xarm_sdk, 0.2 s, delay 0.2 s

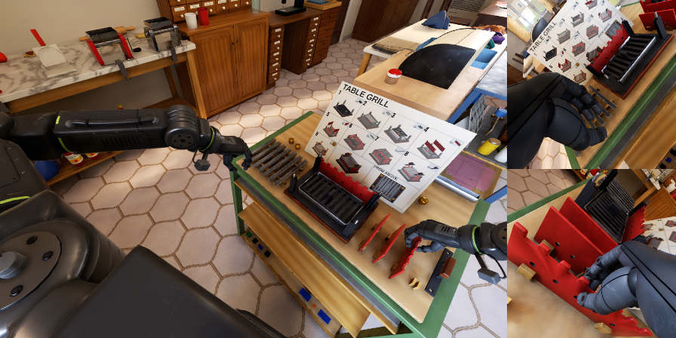R 530 -246 67, 0 0 -100, 32 95 -1, 8, tips 13 29 105, 20 50 105, 6 50 105, -8 34 56, -18 33 50. L 431 258 215, 8 -6 -99, -82 57 -10, 16, tips 13 -25 104, 20 -53 105, 5 -54 105, -8 -34 55, -18 -33 50. Base. Head 29 49. Camera 121 39 639, 57 32 -75, 49 -87 0
right.set_servo_cartesian([529.7, -246.5, 67.1, -179.7, -0.1, 161.6])
right.set_gripper_position(86)
right.move_thumb(12.7, 29.3, 104.5)
right.move_index(19.7, 49.9, 105.3)
right.move_middle(5.7, 50.2, 104.9)
right.move_ring(-8.4, 33.6, 55.7)
right.move_little(-18.3, 32.5, 49.9)
left.set_servo_cartesian([430.8, 258.2, 214.6, -174.1, -0.1, -124.7])
left.set_gripper_position(170)
left.move_thumb(12.5, -24.7, 104.0)
left.move_index(20.3, -53.3, 105.2)
left.move_middle(5.3, -53.5, 105.0)
left.move_ring(-8.5, -34.3, 55.2)
left.move_little(-17.5, -33.1, 50.1)
base.move(0.0, 0.0, 0.0)
head.move(29.5, 48.7)

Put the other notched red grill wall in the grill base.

right.set_gripper_position(0)
right.move_thumb(12.7, 33.7, 104.1)
right.move_index(19.7, 43.3, 105.4)
right.move_middle(5.7, 42.7, 105.0)
right.move_little(-18.0, 32.6, 49.3)
left.set_servo_cartesian([430.8, 258.0, 214.7, -174.1, -0.1, -124.7])
left.set_gripper_position(173)
left.move_thumb(12.1, -25.3, 104.5)
left.move_little(-17.7, -33.1, 49.7)
base.move(0.0, -0.1, 0.0)
